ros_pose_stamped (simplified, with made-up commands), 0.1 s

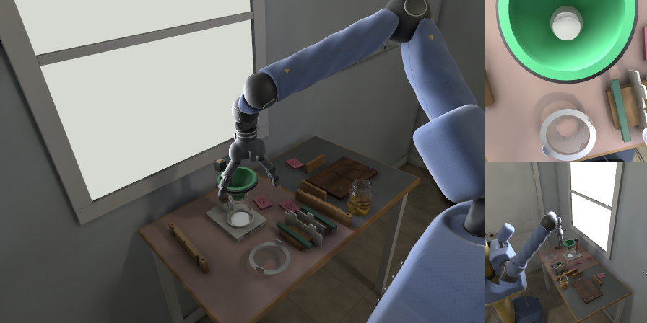R 634 113 245, 4 1 -100, -23 -97 -1, 152, tips 0 -90 177, 15 90 178, -15 89 178. Base. Camera -103 580 880, 72 -44 -53, -56 -83 -7
pose: {position: {x: 0.6339, y: 0.1134, z: 0.2448}, orientation: {x: -0.993, y: 0.117, z: -0.019, w: 0.005}}
gripper: {position: 0.1523}
thumb: {thumb_x: 0.0000, thumb_y: -0.0904, thumb_z: 0.1771}
index: {index_x: 0.0152, index_y: 0.0897, index_z: 0.1784}
middle: {middle_x: -0.0152, middle_y: 0.0893, middle_z: 0.1782}
base: {forward: 0.0000, left: 0.0000, turn_left: 0.000}

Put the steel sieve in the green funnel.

pose: {position: {x: 0.5779, y: 0.1255, z: 0.2116}, orientation: {x: -1.000, y: 0.006, z: -0.009, w: 0.004}}
thumb: {thumb_x: 0.0000, thumb_y: -0.0919, thumb_z: 0.1768}
index: {index_x: 0.0152, index_y: 0.0906, index_z: 0.1785}
middle: {middle_x: -0.0152, middle_y: 0.0902, middle_z: 0.1783}
